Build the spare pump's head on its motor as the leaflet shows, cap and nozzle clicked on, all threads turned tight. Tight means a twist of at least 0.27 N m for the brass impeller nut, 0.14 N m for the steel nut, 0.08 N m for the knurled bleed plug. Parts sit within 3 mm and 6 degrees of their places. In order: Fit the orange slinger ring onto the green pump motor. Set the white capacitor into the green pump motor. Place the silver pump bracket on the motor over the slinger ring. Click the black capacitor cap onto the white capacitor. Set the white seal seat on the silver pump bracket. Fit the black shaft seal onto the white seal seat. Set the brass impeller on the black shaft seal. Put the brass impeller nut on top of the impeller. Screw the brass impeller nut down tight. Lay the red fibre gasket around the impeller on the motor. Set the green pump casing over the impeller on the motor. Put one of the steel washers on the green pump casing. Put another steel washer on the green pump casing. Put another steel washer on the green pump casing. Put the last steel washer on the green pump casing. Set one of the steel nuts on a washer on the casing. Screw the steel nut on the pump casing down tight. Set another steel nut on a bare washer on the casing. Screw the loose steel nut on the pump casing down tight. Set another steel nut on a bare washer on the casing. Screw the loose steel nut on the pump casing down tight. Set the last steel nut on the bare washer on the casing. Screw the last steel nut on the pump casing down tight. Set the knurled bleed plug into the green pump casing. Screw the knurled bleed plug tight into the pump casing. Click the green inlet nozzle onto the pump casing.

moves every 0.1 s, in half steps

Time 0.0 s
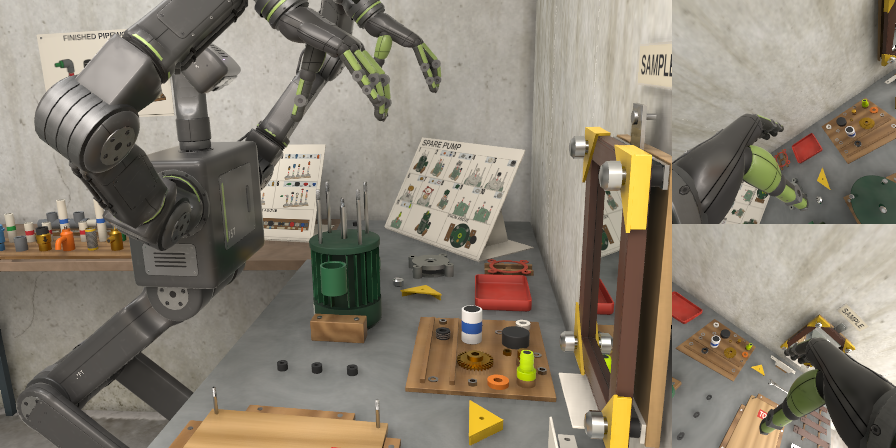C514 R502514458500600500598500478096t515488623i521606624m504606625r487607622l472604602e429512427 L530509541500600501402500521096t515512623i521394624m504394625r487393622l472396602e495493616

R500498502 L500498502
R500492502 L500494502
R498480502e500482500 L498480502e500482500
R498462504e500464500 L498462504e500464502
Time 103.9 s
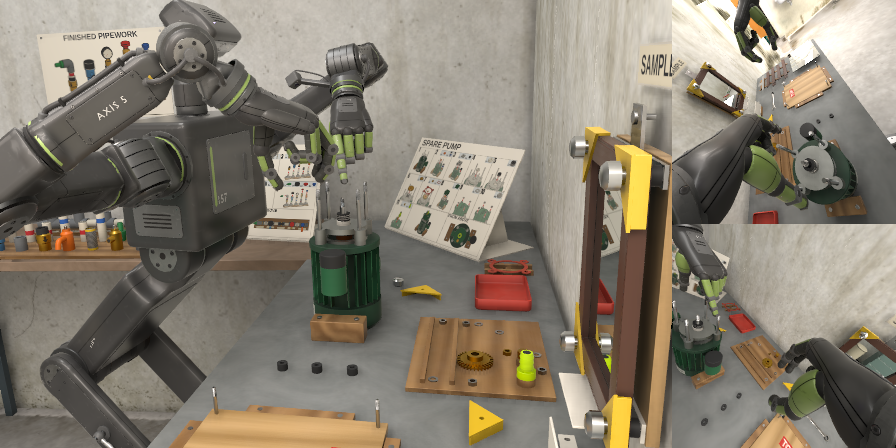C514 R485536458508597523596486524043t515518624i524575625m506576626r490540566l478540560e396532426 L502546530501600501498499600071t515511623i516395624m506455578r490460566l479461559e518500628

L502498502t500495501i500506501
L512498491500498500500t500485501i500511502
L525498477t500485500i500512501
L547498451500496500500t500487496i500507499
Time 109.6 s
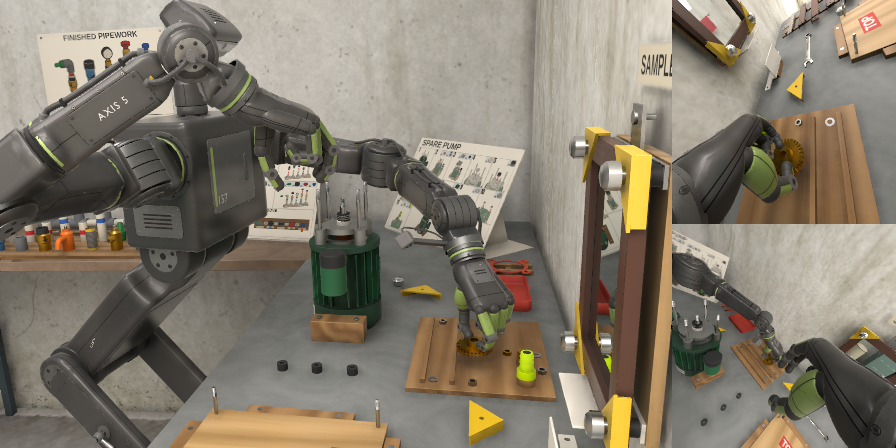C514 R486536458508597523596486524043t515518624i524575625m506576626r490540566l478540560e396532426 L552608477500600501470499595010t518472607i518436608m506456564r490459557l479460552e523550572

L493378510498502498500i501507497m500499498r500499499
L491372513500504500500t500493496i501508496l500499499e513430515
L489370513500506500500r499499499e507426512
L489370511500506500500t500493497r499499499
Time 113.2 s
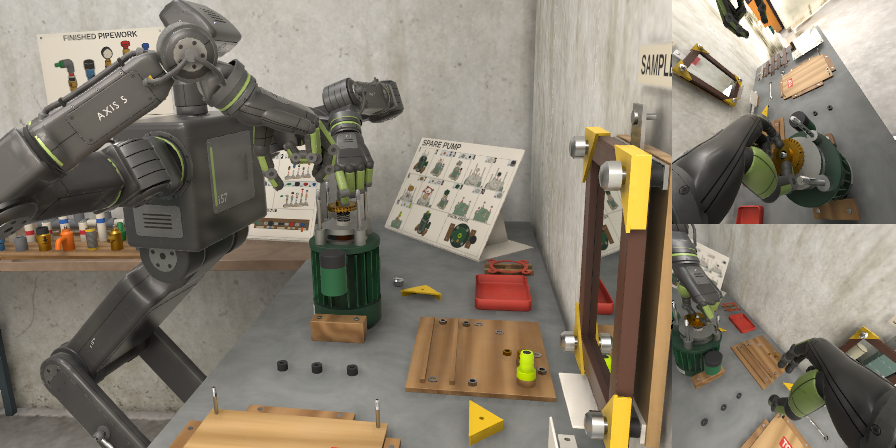C514 R486536458508597523596486524043t515518624i524575625m506576626r490540566l478540560e396532426 L502563530500600502491498600011t518472607i518436608m506455563r490458556l478458551e527521625

hold
L500502502
L500506502e500498502
L500508504
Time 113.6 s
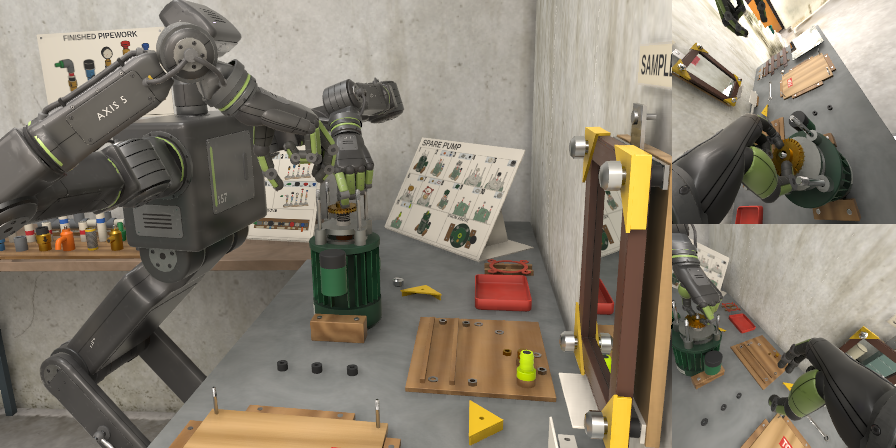C514 R486536458508597523596486524043t515518624i524575625m506576626r490540566l478540560e396532426 L502564530500600502491498600011t518472607i518436608m506455563r490458556l478458551e527521625

L500508504
hold
L498500502
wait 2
Lt499495497i501506497
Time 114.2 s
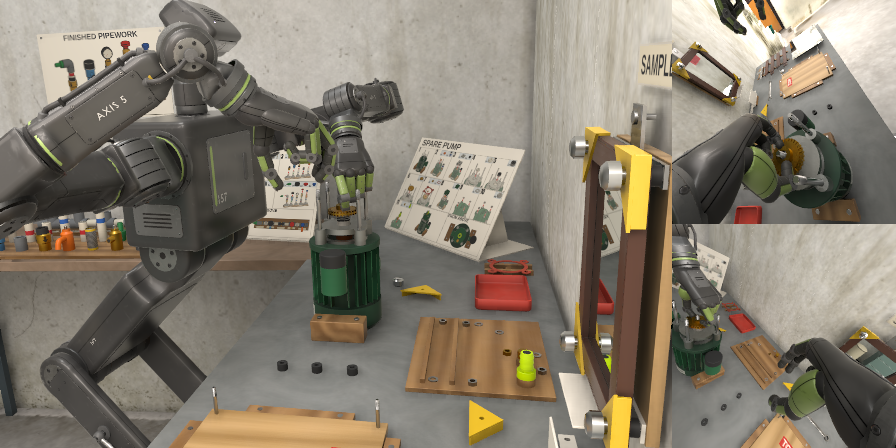C514 R485536458508597523596486524043t515518624i524575625m506576626r490540566l478540560e396531426 L502565530501600502491498600011t518472607i518436608m506455563r490458556l478458551e527521625

Lt500498499i501502499
Lt500501500i500499500
Lt500504501i500497500
Lt499506500i499495500
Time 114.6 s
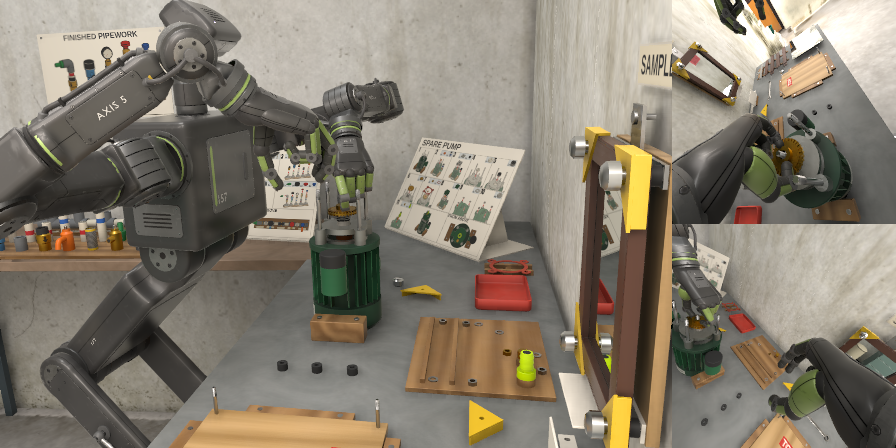C514 R485536458508597523596486524043t515518624i524575625m506576626r490540566l478540560e396531426 L502565530501600502491498600013t518473607i518434607m506455563r490458556l478458551e527521625

hold
hold
Lt500501500
L500496502t500499500i499498501
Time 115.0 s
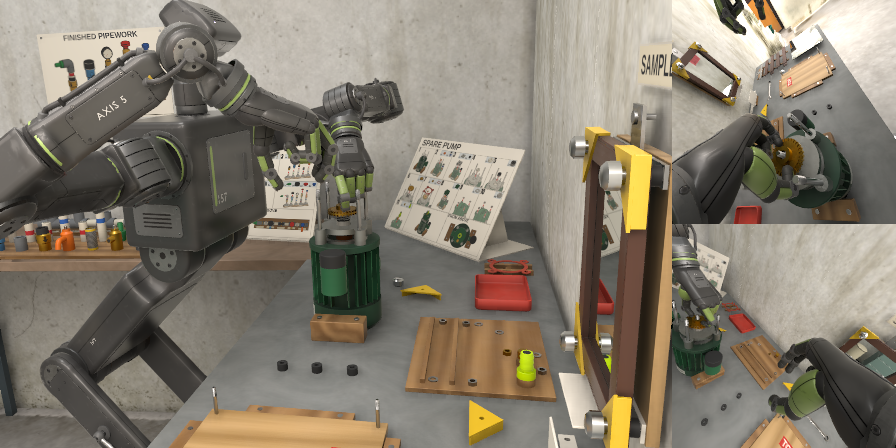C514 R485536458508597523596486524043t515518624i524575625m506576626r490540566l478540560e396531426 L502565530500600502491498600019t517478607i517431607m506455563r490458556l478458551e527521625

L500482502
L500464502t500495500i500503501m500501511r500502510l501503509
L506438500t500496499i501504499l501502508
L516424491500496500500t500496500i500504500l500502507
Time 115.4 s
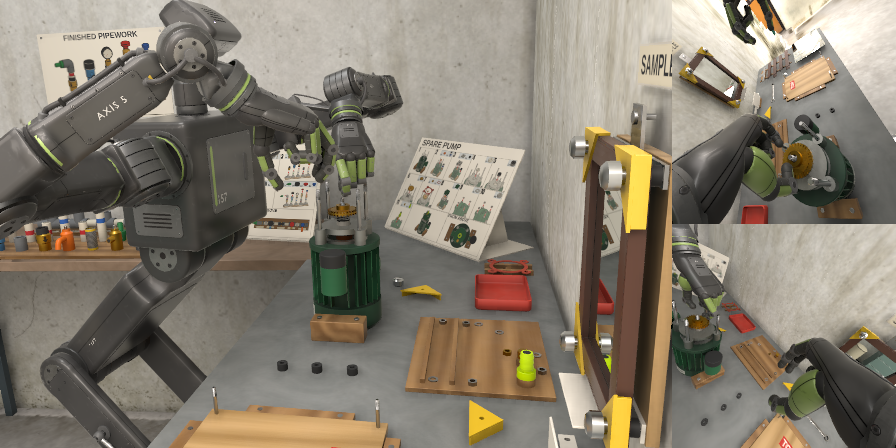C514 R485536458508597523596486524043t515518624i524575625m506576626r490540566l478540560e396531426 L503555529500600502491499600013t517473606i517433608m506457573r490460565l479461558e527518625

L548444467500486500500t500496498i501505497m500500502r500500502
L583474443500478500500t500499500i500501500m500500501r500500501l500500501e506486456
L602498432500472500500t500498499i501505498m500500499r500500499l501500500e507492446
L604508432498466498500t500502501i500499501m500500501r500500501l501500500e507496442
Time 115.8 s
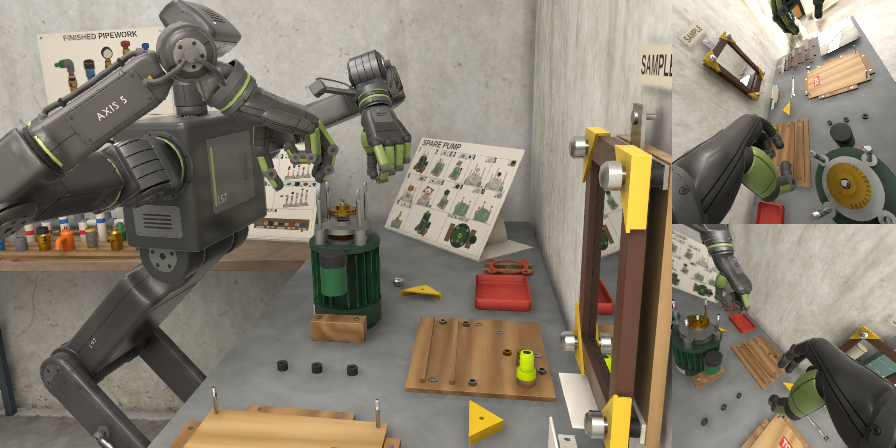C514 R486536458508597523596486524043t515518624i524575625m506576626r490540566l478540560e396532426 L520551517499600502474498596009t517471606i518436607m506457573r490460565l479461559e527514616

L599526437498462498500t500501501e507502440
L595548439498458498500i499497501
L583570445498458498500
L573586452500458498500
